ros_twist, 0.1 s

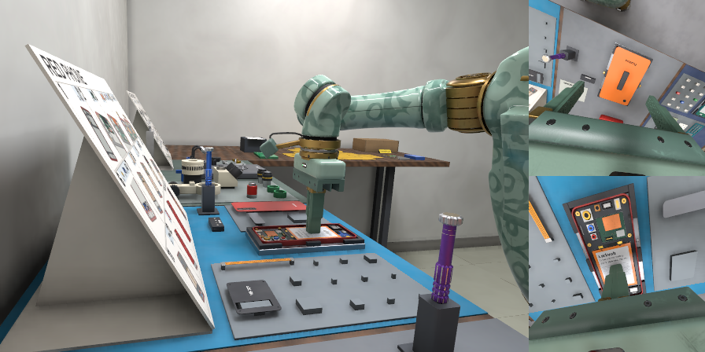R 471 -261 26, 0 0 -100, -14 -99 0, 0. L 535 224 234, 0 0 -100, 0 100 0, 110. Base. Camera 807 268 221, -40 -90 -18, -91 40 5

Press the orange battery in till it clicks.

right_twist: {linear: {x: -0.007, y: 0.001, z: -0.031}, angular: {x: 0.00, y: 0.00, z: 0.00}}
right_gripper: {position: 0.000}
left_twist: {linear: {x: 0.000, y: 0.000, z: 0.000}, angular: {x: 0.00, y: 0.00, z: 0.00}}
left_gripper: {position: 0.110}
cmd_vel: {linear: {x: 0.000, y: 0.000}, angular: {z: 0.00}}
